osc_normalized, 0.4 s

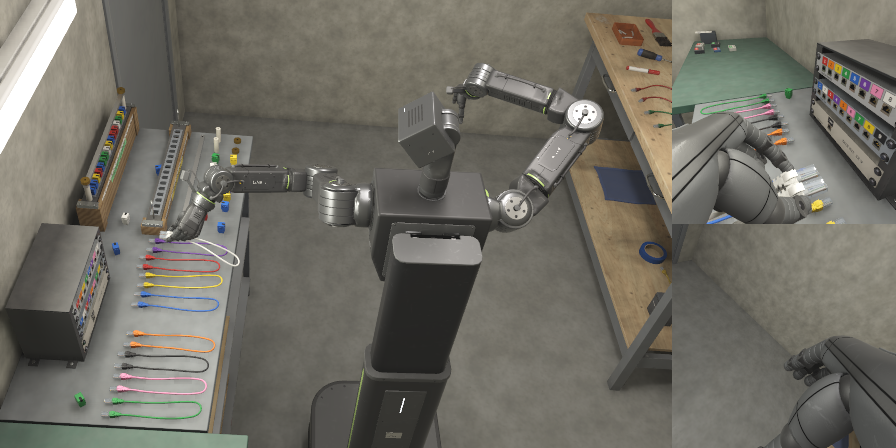R 545 -160 353, 0 0 -100, 100 0 0, 81, tips 13 -10 103, 18 89 104, 3 90 105, -11 90 102, -24 88 86. L 163 647 169, 2 64 -76, 100 -3 0, 13, tips 14 -21 104, 15 -54 105, 5 -38 53, -8 -36 47, -18 -35 43. Base. Camera -1159 343 1588, 70 -7 -71, -2 -100 8

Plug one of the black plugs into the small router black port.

[-0.001, -0.003, 0.000, 0.000, 0.000, 0.000, -1.00, 0.000, 0.000, 0.000, 0.000, 0.000, 0.000, 0.000, 0.000, 0.000, 0.000, 0.000, 0.000, 0.000, 0.000, 0.000, 0.433, -0.091, -0.197, -0.022, 0.006, -0.024, 1.00, 0.000, 0.000, 0.000, 0.000, 0.000, 0.000, 0.000, 0.000, 0.000, 0.000, 0.000, 0.000, 0.000, 0.000, 0.000, 0.000, 0.000, 0.000]
